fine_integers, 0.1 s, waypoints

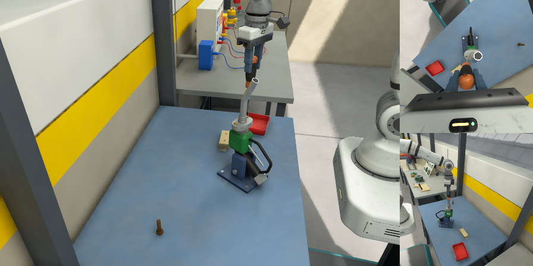R 463 -83 399, 0 0 -100, 48 88 0, 32. Base. Camera 383 816 744, 22 -81 -55, -97 -26 0
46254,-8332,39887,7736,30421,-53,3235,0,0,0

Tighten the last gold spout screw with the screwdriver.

46314,-8252,39568,10681,29525,-38,2321,-57,0,0
